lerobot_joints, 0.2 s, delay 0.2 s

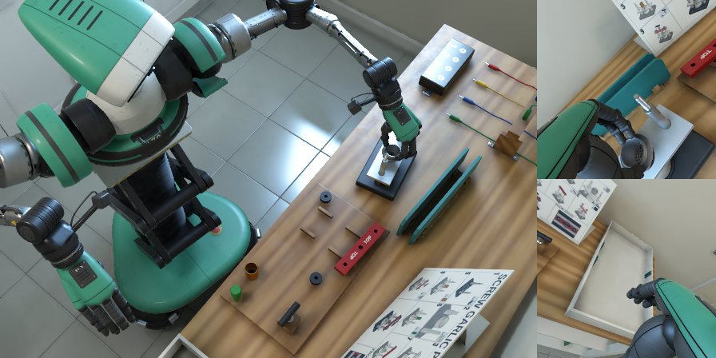R joints 8 116 29 115 105 -72 37, 457 -299 1168, 0 0 -100, 100 0 0, 96, tips 15 -12 123, 21 106 124, 4 106 125, -13 107 122, -28 104 102. L joints 94 89 -79 100 83 -61 13, 520 466 987, 0 0 -100, -100 -1 0, 33, tips 15 -20 124, 24 -67 126, 6 -67 125, -10 -43 56, -22 -42 51. Torso joints 221. Base. Camera 935 -289 2223, -39 32 -86, 65 76 -2
{"right_j1.pos": 8.4, "right_j2.pos": 115.8, "right_j3.pos": 29.0, "right_j4.pos": 114.6, "right_j5.pos": 104.5, "right_j6.pos": -71.9, "right_j7.pos": 36.5, "right_grip.pos": 100, "right_thumb_x.pos": 15.0, "right_thumb_y.pos": -12.0, "right_thumb_z.pos": 123.1, "right_index_x.pos": 21.1, "right_index_y.pos": 105.6, "right_index_z.pos": 124.2, "right_middle_x.pos": 4.0, "right_middle_y.pos": 106.3, "right_middle_z.pos": 125.3, "right_ring_x.pos": -12.5, "right_ring_y.pos": 106.7, "right_ring_z.pos": 121.6, "right_little_x.pos": -28.1, "right_little_y.pos": 104.4, "right_little_z.pos": 102.2, "left_j1.pos": 94.5, "left_j2.pos": 88.7, "left_j3.pos": -78.6, "left_j4.pos": 99.7, "left_j5.pos": 83.1, "left_j6.pos": -60.7, "left_j7.pos": 13.1, "left_grip.pos": 34, "left_thumb_x.pos": 15.1, "left_thumb_y.pos": -19.5, "left_thumb_z.pos": 124.2, "left_index_x.pos": 23.9, "left_index_y.pos": -67.0, "left_index_z.pos": 125.5, "left_middle_x.pos": 6.3, "left_middle_y.pos": -67.2, "left_middle_z.pos": 124.9, "left_ring_x.pos": -10.0, "left_ring_y.pos": -42.8, "left_ring_z.pos": 55.9, "left_little_x.pos": -21.9, "left_little_y.pos": -42.1, "left_little_z.pos": 51.0, "t1.pos": 221.0, "forward.pos": 0.0, "left.pos": 0.0, "turn_left.pos": 0.0}

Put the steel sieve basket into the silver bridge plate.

{"right_j1.pos": 8.4, "right_j2.pos": 115.8, "right_j3.pos": 29.0, "right_j4.pos": 114.6, "right_j5.pos": 104.5, "right_j6.pos": -71.9, "right_j7.pos": 36.5, "right_grip.pos": 100, "right_thumb_x.pos": 14.9, "right_thumb_y.pos": -12.0, "right_thumb_z.pos": 123.1, "right_index_x.pos": 21.1, "right_index_y.pos": 105.6, "right_index_z.pos": 124.3, "right_middle_x.pos": 3.9, "right_middle_y.pos": 106.3, "right_middle_z.pos": 125.3, "right_ring_x.pos": -12.6, "right_ring_y.pos": 106.7, "right_ring_z.pos": 121.6, "right_little_x.pos": -28.2, "right_little_y.pos": 104.3, "right_little_z.pos": 102.2, "left_j1.pos": 93.4, "left_j2.pos": 88.9, "left_j3.pos": -79.2, "left_j4.pos": 99.8, "left_j5.pos": 82.7, "left_j6.pos": -59.1, "left_j7.pos": 13.3, "left_grip.pos": 19, "left_thumb_x.pos": 15.9, "left_thumb_y.pos": -33.8, "left_thumb_z.pos": 121.5, "left_index_x.pos": 23.0, "left_index_y.pos": -57.5, "left_index_z.pos": 122.5, "left_middle_x.pos": 6.1, "left_middle_y.pos": -61.9, "left_middle_z.pos": 123.0, "left_ring_x.pos": -10.3, "left_ring_y.pos": -42.2, "left_ring_z.pos": 56.2, "left_little_x.pos": -21.4, "left_little_y.pos": -41.7, "left_little_z.pos": 51.2, "t1.pos": 221.0, "forward.pos": 0.0, "left.pos": 0.1, "turn_left.pos": 0.0}
